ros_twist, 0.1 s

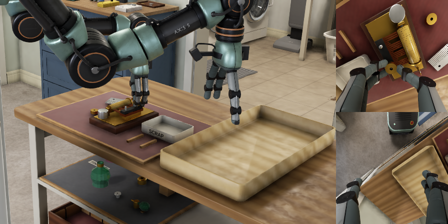R 564 -184 257, 0 1 -100, 0 100 1, 126, tips 0 -75 146, 12 74 147, -12 74 147. L 489 330 79, 0 0 -100, -9 100 0, 17, tips 0 17 145, 12 -17 147, -12 -15 146. Base. Camera 124 -1253 693, 26 89 -37, 96 -27 4

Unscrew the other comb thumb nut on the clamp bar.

right_twist: {linear: {x: 0.000, y: 0.000, z: 0.000}, angular: {x: 0.00, y: 0.00, z: 0.00}}
right_gripper: {position: 0.126}
right_thumb: {thumb_x: 0.000, thumb_y: 0.000, thumb_z: 0.000}
right_index: {index_x: 0.000, index_y: 0.000, index_z: 0.000}
right_middle: {middle_x: 0.000, middle_y: 0.000, middle_z: 0.000}
left_twist: {linear: {x: -0.004, y: 0.002, z: 0.000}, angular: {x: 0.01, y: 0.00, z: 2.09}}
left_gripper: {position: 0.002}
left_thumb: {thumb_x: 0.000, thumb_y: 0.000, thumb_z: 0.000}
left_index: {index_x: 0.000, index_y: 0.000, index_z: 0.000}
left_middle: {middle_x: 0.000, middle_y: 0.000, middle_z: 0.000}
cmd_vel: {linear: {x: 0.000, y: 0.000}, angular: {z: 0.00}}
